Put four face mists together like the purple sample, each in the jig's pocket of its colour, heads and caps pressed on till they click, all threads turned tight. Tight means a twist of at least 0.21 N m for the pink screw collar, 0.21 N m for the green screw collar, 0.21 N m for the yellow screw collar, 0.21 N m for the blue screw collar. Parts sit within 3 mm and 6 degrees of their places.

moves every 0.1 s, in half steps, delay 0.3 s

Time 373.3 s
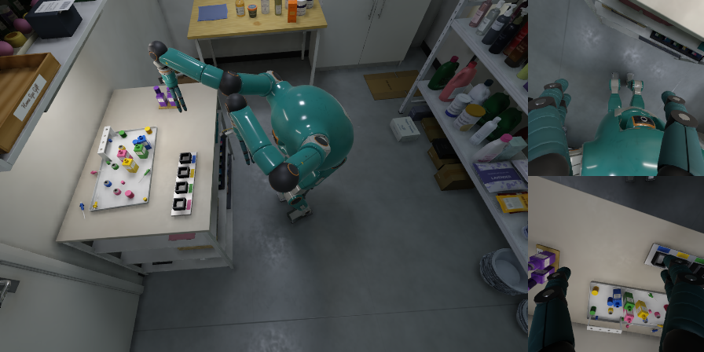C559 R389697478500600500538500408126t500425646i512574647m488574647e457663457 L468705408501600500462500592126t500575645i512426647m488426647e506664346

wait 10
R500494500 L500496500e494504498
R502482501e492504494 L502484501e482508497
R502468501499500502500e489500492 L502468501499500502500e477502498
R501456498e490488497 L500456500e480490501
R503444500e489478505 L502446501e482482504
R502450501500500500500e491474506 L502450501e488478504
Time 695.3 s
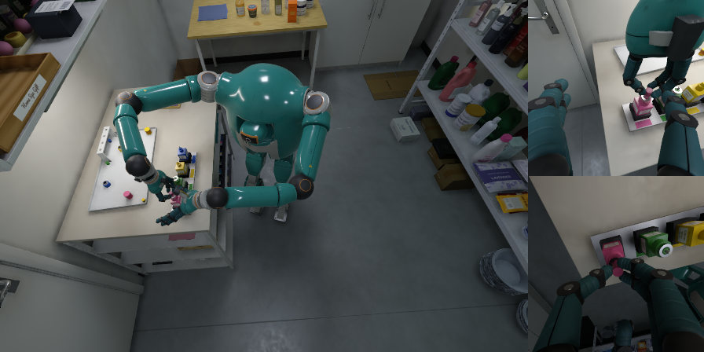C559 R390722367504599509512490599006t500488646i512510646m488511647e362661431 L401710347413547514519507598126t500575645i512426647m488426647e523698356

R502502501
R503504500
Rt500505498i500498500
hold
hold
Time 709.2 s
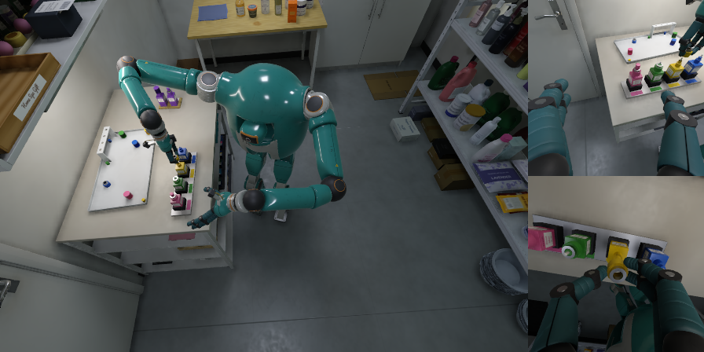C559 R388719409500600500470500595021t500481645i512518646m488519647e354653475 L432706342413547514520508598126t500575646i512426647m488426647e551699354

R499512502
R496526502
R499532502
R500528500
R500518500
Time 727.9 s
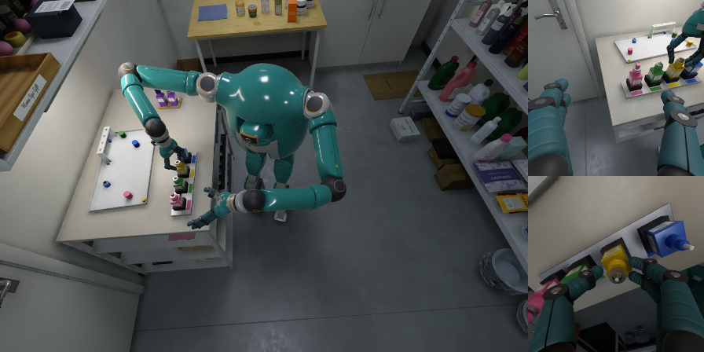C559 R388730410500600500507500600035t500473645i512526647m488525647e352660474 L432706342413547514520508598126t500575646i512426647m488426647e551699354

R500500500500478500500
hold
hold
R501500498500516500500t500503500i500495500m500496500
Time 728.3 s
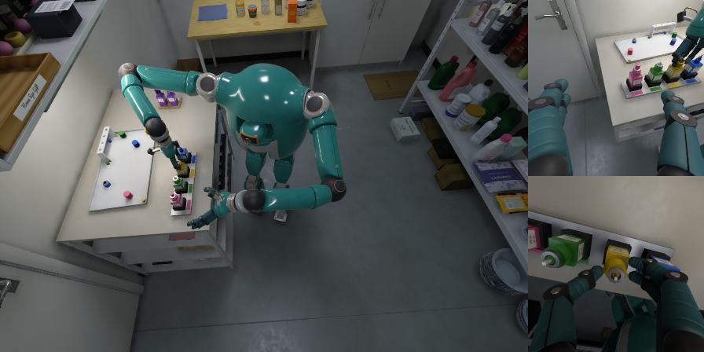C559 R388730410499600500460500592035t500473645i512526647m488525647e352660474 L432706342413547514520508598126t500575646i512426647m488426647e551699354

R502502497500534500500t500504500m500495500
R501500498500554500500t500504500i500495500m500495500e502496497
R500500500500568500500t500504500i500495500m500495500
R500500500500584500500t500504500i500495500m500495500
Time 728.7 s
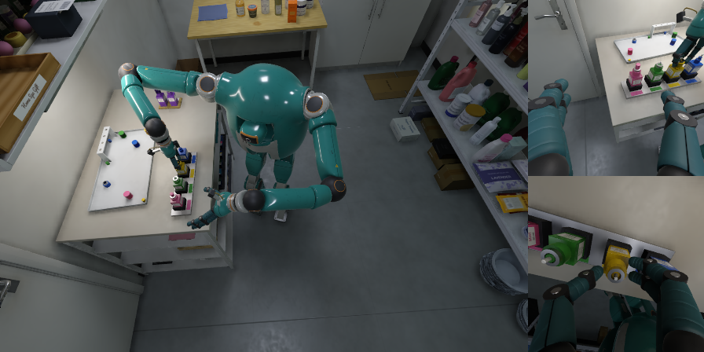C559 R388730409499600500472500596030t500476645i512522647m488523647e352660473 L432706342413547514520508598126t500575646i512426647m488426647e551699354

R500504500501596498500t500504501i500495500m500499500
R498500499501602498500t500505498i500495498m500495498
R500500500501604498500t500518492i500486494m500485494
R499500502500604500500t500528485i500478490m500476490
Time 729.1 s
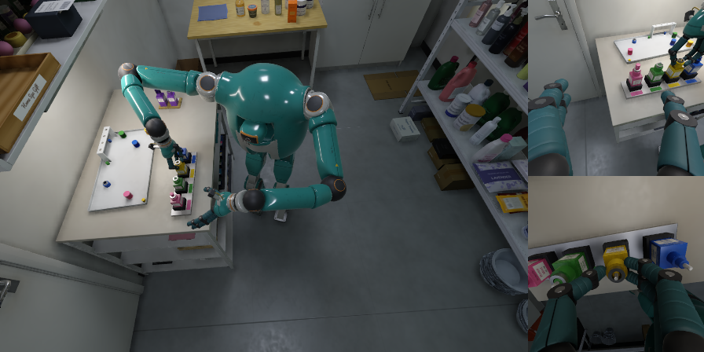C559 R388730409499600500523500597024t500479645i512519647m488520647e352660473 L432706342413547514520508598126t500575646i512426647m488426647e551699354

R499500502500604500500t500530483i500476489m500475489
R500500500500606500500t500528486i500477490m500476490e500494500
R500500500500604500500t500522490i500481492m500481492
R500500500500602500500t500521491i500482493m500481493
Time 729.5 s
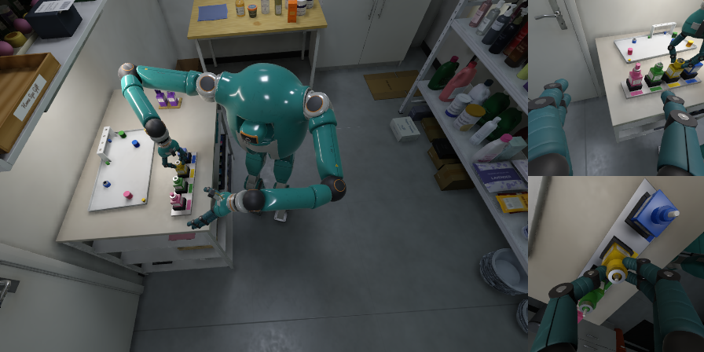C559 R388730410499600500584501554019t500481644i512517646m488518646e352660474 L432706342413547514520508598126t500575646i512426647m488426647e551699354

R499502502501604498500
R499498502501604498500
R502500501501602498500
R502500501500604500500
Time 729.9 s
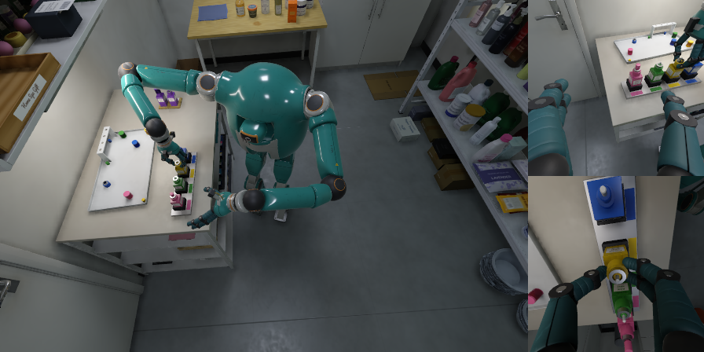C559 R388730410499600500598501478019t500481644i512517646m488518646e352659474 L432706342413547514520508598126t500575646i512426647m488426647e551699355

R502500501500604500500
R502500501501606498500
R500500500501606498500e501494498
R500500500500602500500 Le501504496
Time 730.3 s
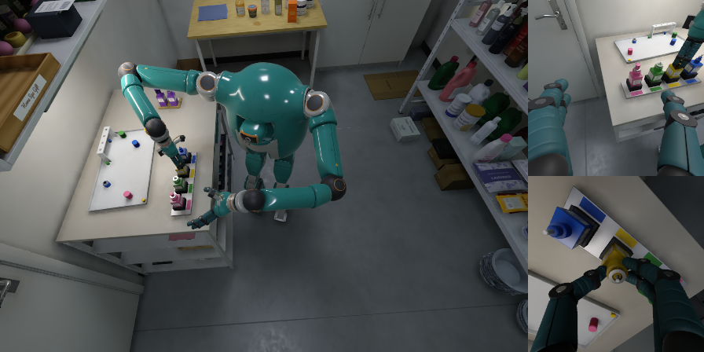C559 R388730410499600500547500411020t500481644i512517646m488518646e352660474 L432706342413547514520508598126t500575646i512426647m488426647e551698355

R501500498500602500500
R503502500501604498500
R500498500500604500500t500523489i500481492
R500500500501604498500t500521491i500482493m500482493
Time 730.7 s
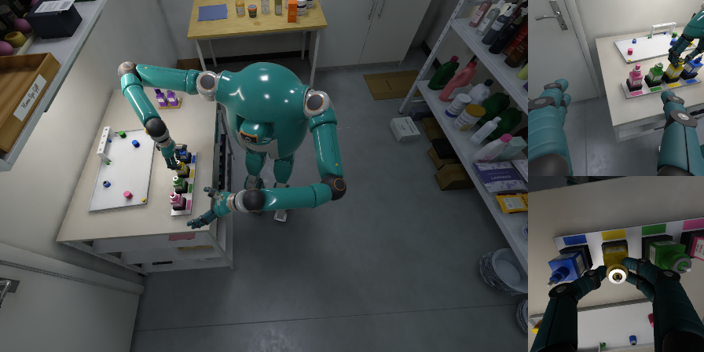C559 R388731410500600500470500405020t500481644i512517646m488518646e352660473 L432707342413547514520507598126t500575646i512426647m488426647e551700354

R500500500501604498500e503494500
R501500498500604500500
R501500498500606500500
R501502498501604498500
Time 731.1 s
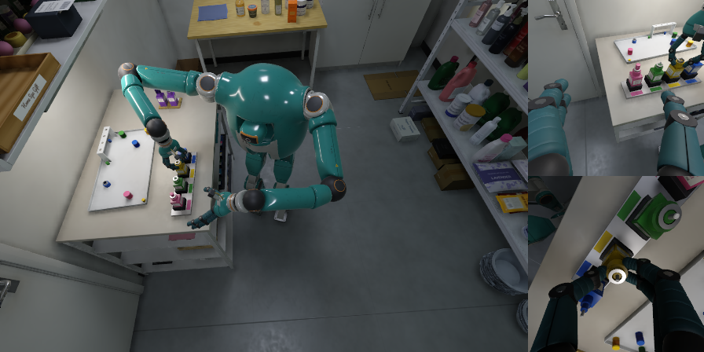C559 R388731410500600500417500444020t500481644i512517646m488518646e352659473 L432706342413547514520508598126t500575646i512426647m488426647e551699354

R501498498501602498500
R500498500500604500500
R500500500500596500500
R501500498500562500500
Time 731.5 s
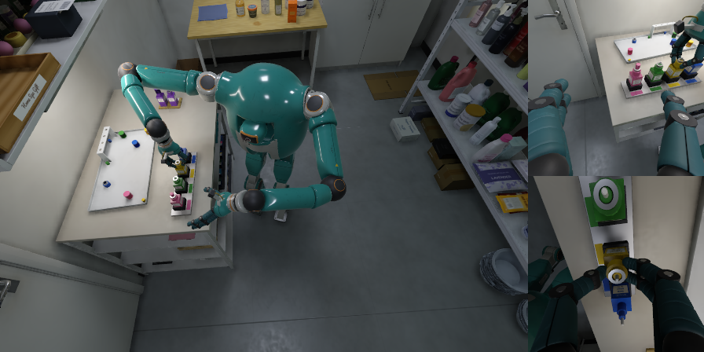C559 R388731410500600500404500529020t500481645i512517646m488518646e352659473 L432706342413547514520508598126t500575646i512426647m488426647e551699354

hold
hold
hold
R500498500500492500500t500511496i500491497m500491497
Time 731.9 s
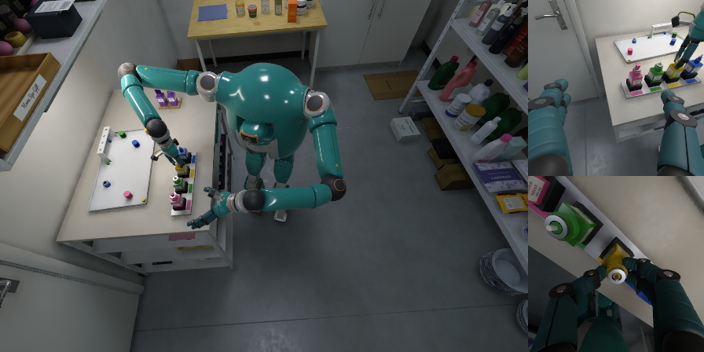C559 R388731409499600500427499569020t500481645i512517646m488518646e352659473 L432706342413547514520508598126t500575646i512426647m488426647e551699354

R500498500500482500500t500501500i500499500m500499500
R500500500498464499500t500499500i500501500m500501500
R500500500498442499500t500498500i500503500m500503500
R500500503500416500500t500497500i500503500m500504500
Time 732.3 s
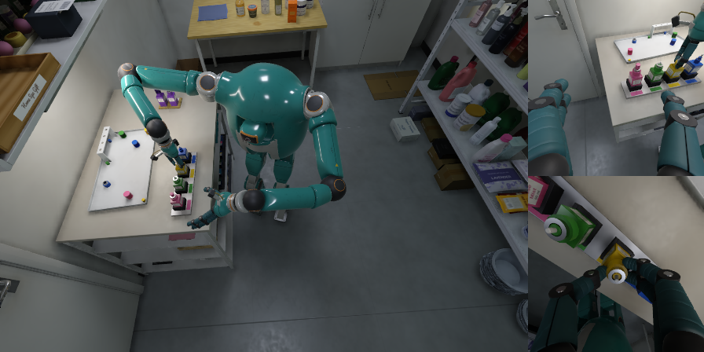C559 R388731409499600500423499564021t500480645i512517647m488518646e352659473 L432706342413547514520508598126t500575646i512426647m488426647e551699354

R500500503500398500500t500495500i500506500m500505500e500496500
R500500500500390500500m500505500
R500500500499390502500t500498500m500503500
R500502503499390502500
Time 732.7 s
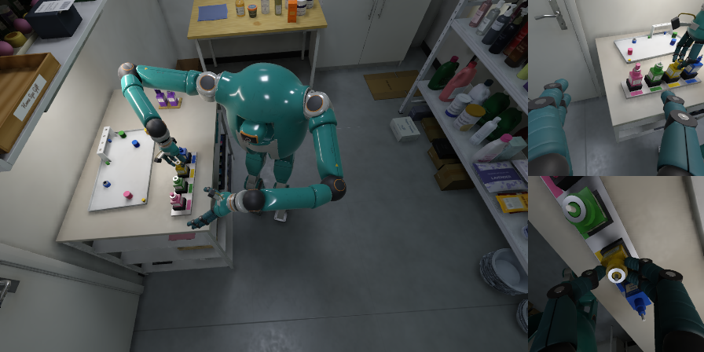C559 R388731410500600500402500520028t500477645i512521647m488522647e352659473 L432706342413547514520508598126t500575646i512426647m488426647e551699355

R499500502500390500500
R497500500500388500500
R499500502500388500500
R499500502499388502500e502494501 Le501500498
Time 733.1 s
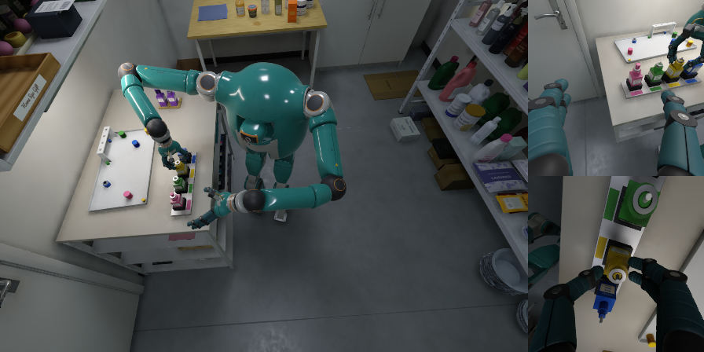C559 R388731410499600500426500433035t500474645i512525647m488525647e352659473 L432706342413547514520508598126t500575646i512426647m488426647e551698355

R500500500499388502500
R498500499500388500500
R498500499500388500500
R498500499500390500500
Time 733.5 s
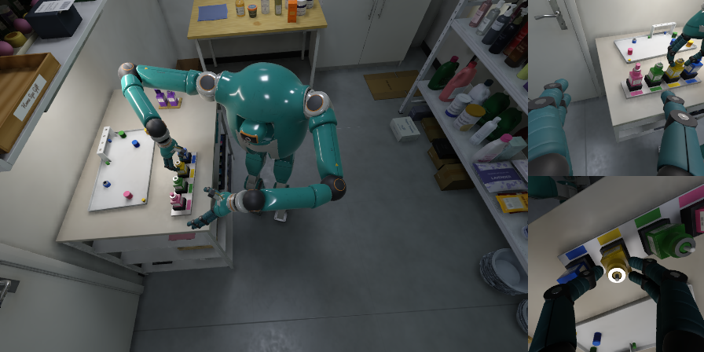C559 R388731410499600500490500401035t500474645i512525647m488526647e352659474 L432706342413547514520508598126t500575646i512426647m488426647e551699354

R500500500500390500500
R500500500500390500500
R498500499497388500500
R498500499497388500500e501496498
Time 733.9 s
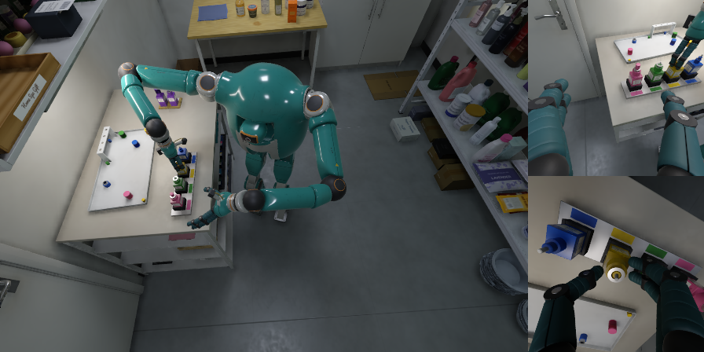C559 R388731410499600500567501426035t500474645i512525647m488526647e352660474 L432706342413547514520508598126t500575646i512426647m488426647e551698354

R501500498499390502500
R501500498500388500500
R500502500500388500500
R500500500499388502500
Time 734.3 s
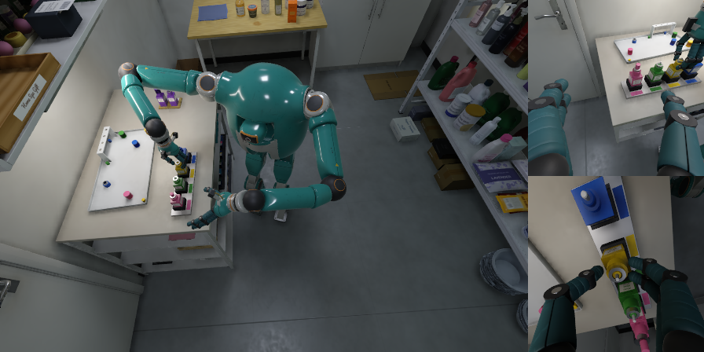C559 R388730409499600499600501510035t500474645i512525647m488526647e352659474 L432705342413547514520508598126t500575646i512426647m488426647e551698355

R501498498499388502500
R501500498500390500500e500496497
R501500498500398500500
R500498500499436502500
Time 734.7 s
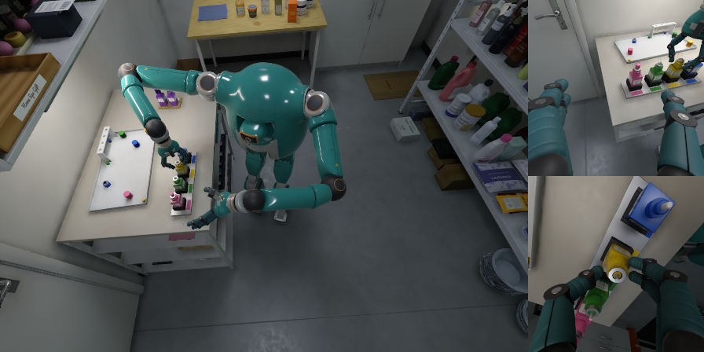C559 R388731409499600500559501581035t500474645i512525647m488526647e352660473 L432706342413547514520508598126t500575646i512426647m488426647e551698355

R500500500500476500500
R500500500500496500500
hold
R500500500500502500500t500504500i500495500m500496500
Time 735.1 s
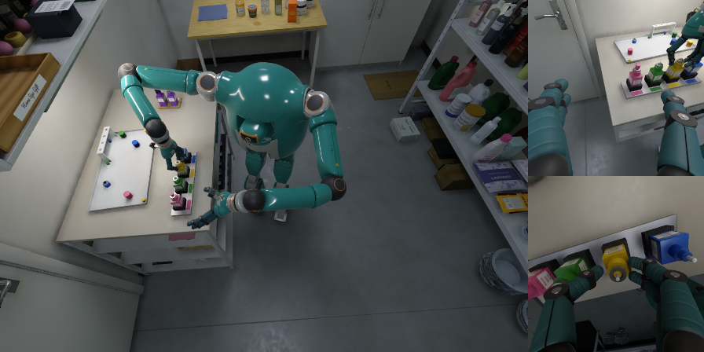C559 R388731409499600500514500599035t500474645i512525647m488526647e352660473 L432706342413547514520508598126t500575646i512426647m488426647e551698355

R499498502500516500500m500495500
R498496503500532500500t500505500i500494500m500495500
R497498500500552500500t500505500i500494500m500495500
R498500499500568500500t500504500i500494500m500495500
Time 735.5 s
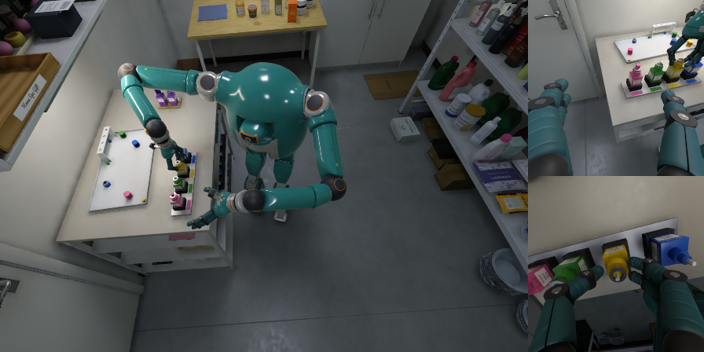C559 R388731409499600500515500599031t500476645i512523647m488524647e352660473 L432706342413547514520508598126t500575646i512426647m488426647e551698355

R500500500500580500500t500501500i500499500m500499500
R499500502500590500500t500512495i500491496m500489496
R499500502501594498500t500525488i500482492m500480492
R500500500501594498500t500532482i500476488m500474488
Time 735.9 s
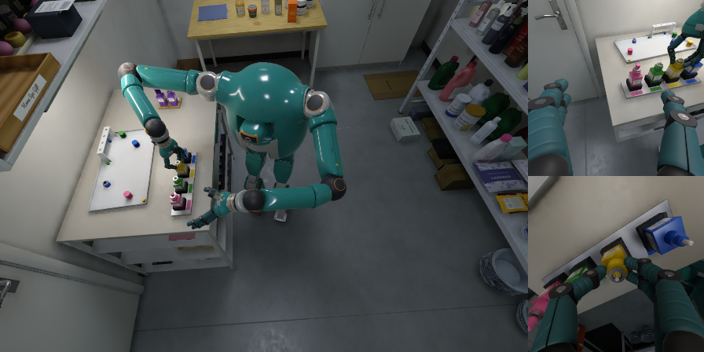C559 R388730410499600500561501579024t500479646i512518647m488520647e352659474 L432706342413547514520508598126t500575646i512426647m488426647e551698355

R500500500500592500500t500530483i500477489
R500500500500592500500t500530484i500476489m500473488
R500500500500594500500i500477490
R499500502500594500500
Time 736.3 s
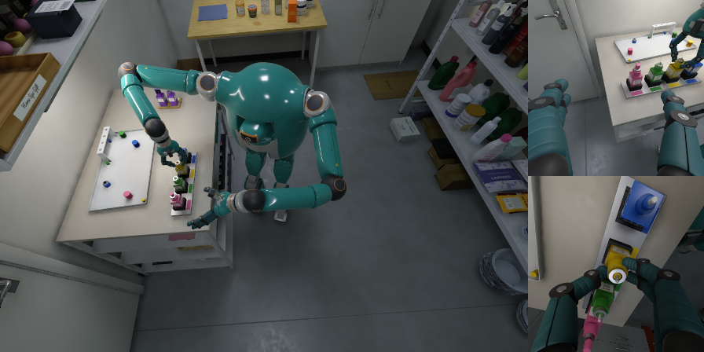C559 R388730410500600500596500529019t500482644i512516646m488519646e352660474 L432706342413547514520508598126t500575646i512426647m488426647e551698355

R499500502500594500500e502492501 Le501500498
R500498500501592498500
R500498500501570498500
R499500502500548500500
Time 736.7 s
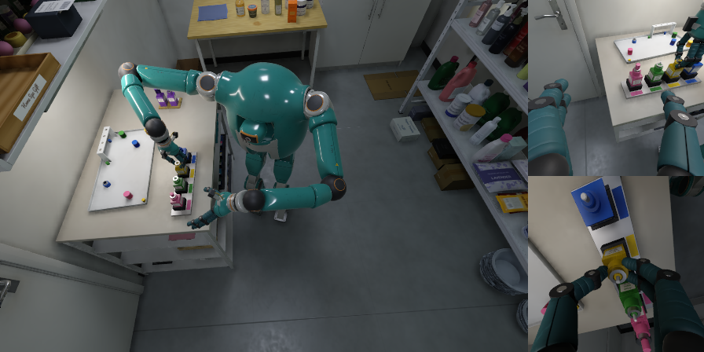C559 R388730410499600500592500461019t500482644i512516646m488519646e352659474 L432706342413547514520508598126t500575646i512426647m488426647e551698355

R499500502500538500500
R500500500502538501500
R500500500502536501500
R500500500500536500500
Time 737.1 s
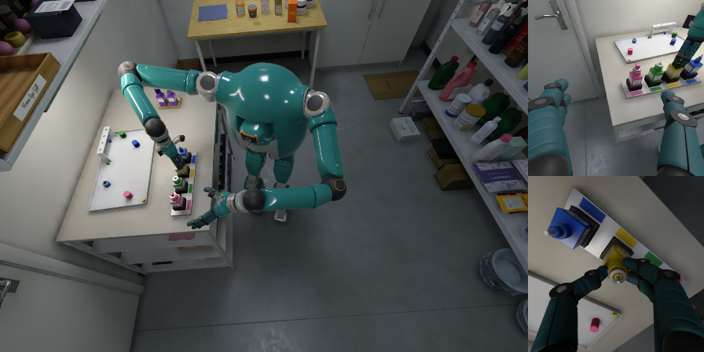C559 R388730410500600500560500420019t500482644i512516646m488519646e352659475 L432706342413547514520508598126t500575646i512426647m488426647e551698354

R502500501500536500500
R502500501500536500500
R500500500500536500500
R500500500500538500500
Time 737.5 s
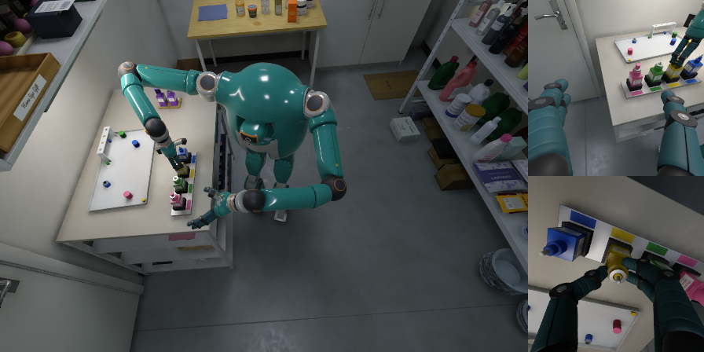C559 R388730410500600500539500408019t500482644i512516646m488519646e352659474 L432706342413547514520508598126t500575646i512426647m488426647e551698354

R500500500500538500500
R500500500500536500500
R500500500500536500500
R500500500501536498500
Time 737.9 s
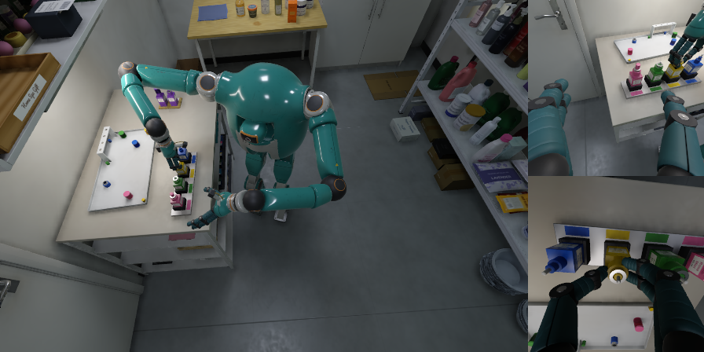C559 R388730410499600500512500401019t500482644i512516646m488519646e352659474 L432706342413547514520508598126t500575646i512426647m488426647e551698354

R500500500501536498500
R500500500500536500500
R500500500500536500500
R500500500500538500500
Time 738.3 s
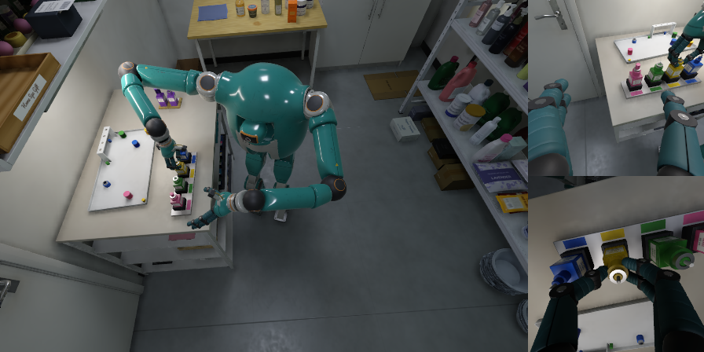C559 R388731410500600500481500402019t500482644i512516646m488519646e352659474 L432706342413547514520508598126t500575646i512426647m488426647e551698354

R500500500500538500500
R500500500502536501500
R500500500502536501500
R500500500500536500500t500529485m500472487
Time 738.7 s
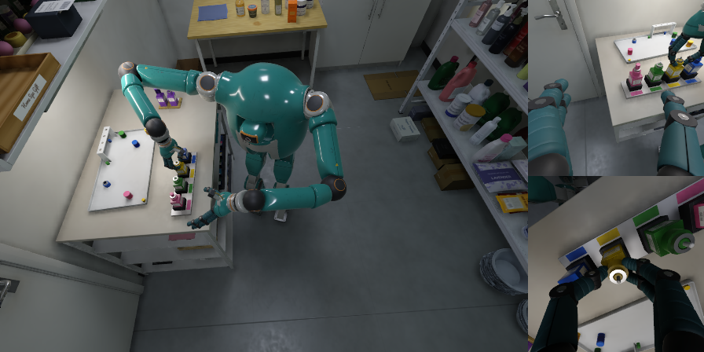C559 R388731410500600499458499409019t500482644i512516646m488519646e352659474 L432706342413547514520508598126t500575646i512426647m488426647e551698354

R499500502500528500500
R499500502500518500500
R500500500500494500500
hold
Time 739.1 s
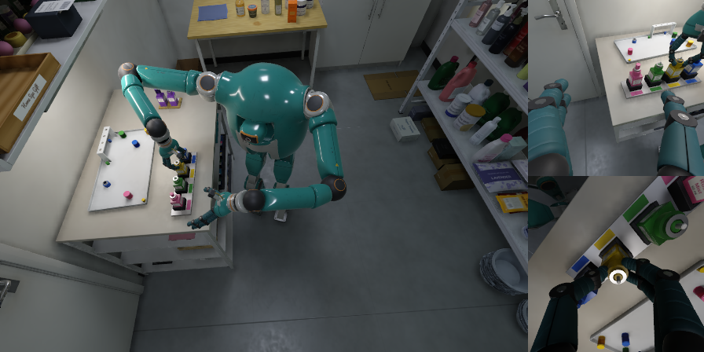C559 R388731410499600500436499423018t500482644i512515646m488520646e352660474 L432706342413547514520508598126t500575646i512426647m488426647e551698354

hold
hold
hold
Rt500518492i500487495m500482493
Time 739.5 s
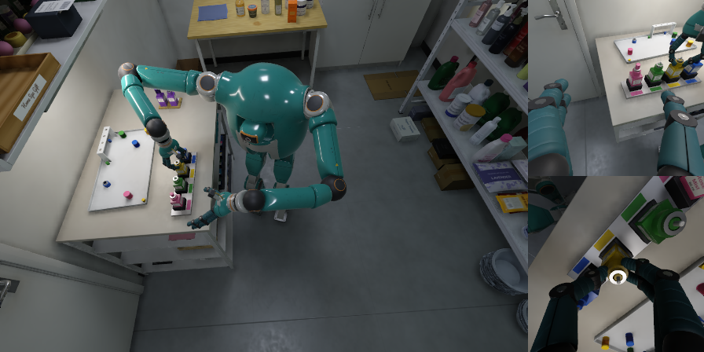C559 R388731410499600500437499422018t500482644i512515645m488520646e352660474 L432706342413547514520508598126t500575646i512426647m488426647e551698354

Rt500503499i500498499m500497499
Rt500499500i500501500m500501500
R500502500t500498500i500502500m500502500
Rt500497500i500503500m500503500
Rt500495500i500507500m500505500
Rt500494501i500509501
Rt500496501m500502500
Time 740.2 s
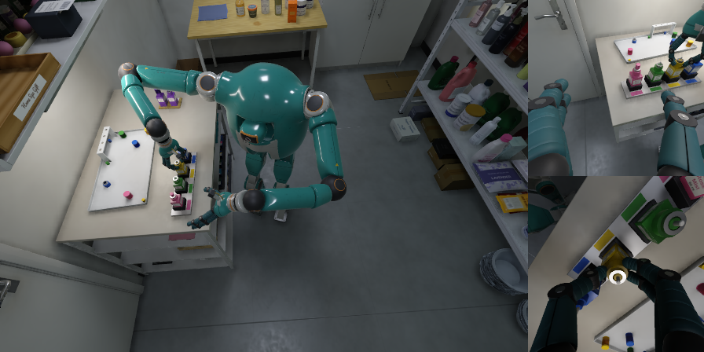C559 R388731410499600500437499422024t500479644i512517646m488522647e352660474 L432706342413547514520508598126t500575646i512426647m488426647e551698354

Ri500503501
Ri500501500
hold
hold
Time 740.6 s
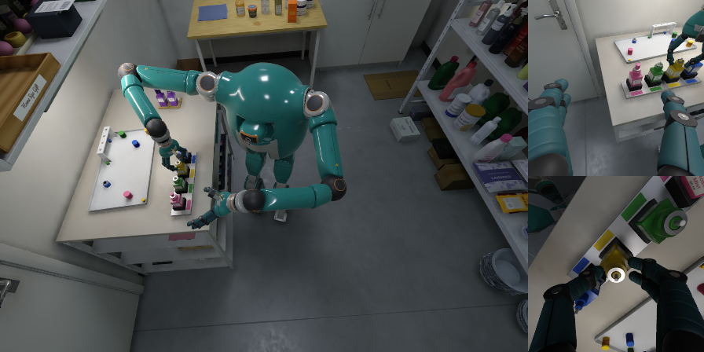C559 R388731410499600500437499422036t500473645i512526647m488526647e352660474 L432706342413547514520508598126t500575646i512426647m488426647e551698354

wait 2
R494478501t500505500i500495500m500495500
R486458502
R468460504500502500500t500505500i500495500m500495500
R444472507500504500500t500503499i500497499m500497499
R415496513500506500500t500512496i500490497m500490497
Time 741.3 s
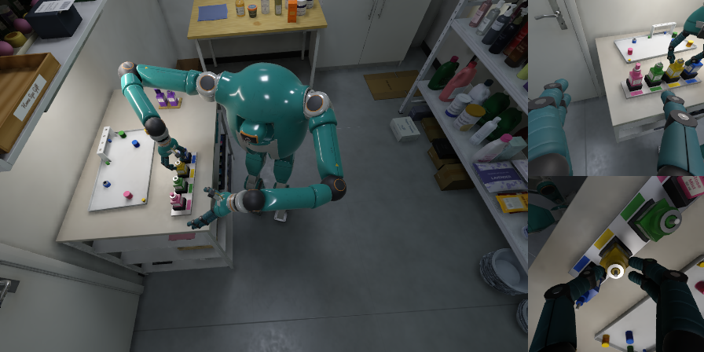C559 R387726410499600500437499422029t500477645i512523647m488523647e353658475 L432706342413547514520508598126t500575646i512426647m488426647e551698354

R395516516500508503500t500504499i500497499m500497499
R381526519500510503500t500510497i500492498m500492498
R377530518500512503500t500495503i500503502m500503502
R378530519502512504500
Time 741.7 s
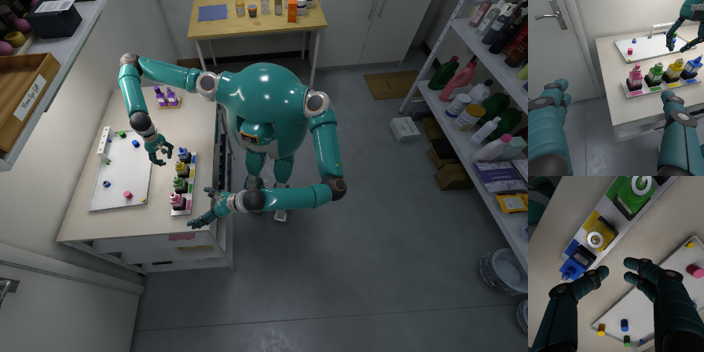C559 R367725413499600500433499426014t500485643i512516645m488516645e355654484 L432706342413547514520508598126t500575646i512426647m488426647e551698354

R378530519501512506500
R380530518499512504500t500497500
R380530518499512504500m500501500
R378530519502512504500
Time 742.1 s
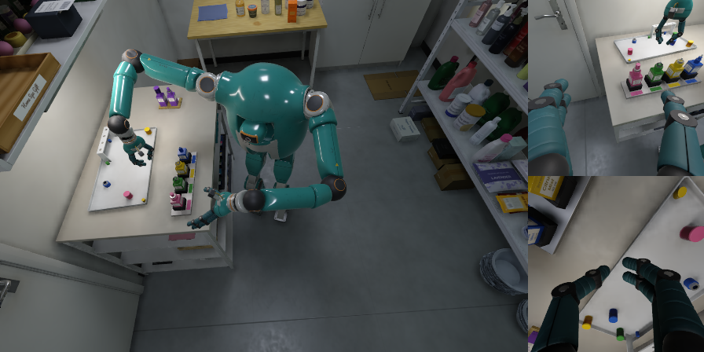C559 R343731417498600501427499431020t500481646i512518647m488518647e355654487 L432706342413547514520508598126t500575646i512426647m488426647e551698354

R380528518502512504500
R377530518499512504500
R381528519499510504500e488536452
R391526516501508506500e488542445
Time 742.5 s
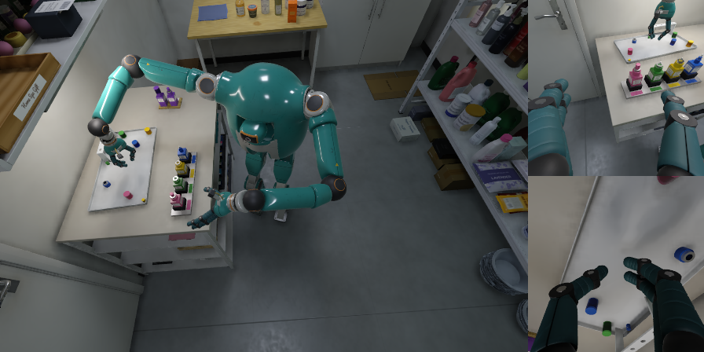C559 R317737420496600502421498438022t500480645i512518647m488519647e353659482 L432706342413547514520508598126t500575646i512426647m488426647e551698354

R404520511501508506500
R429520511
R450508504
R477504501499502502500
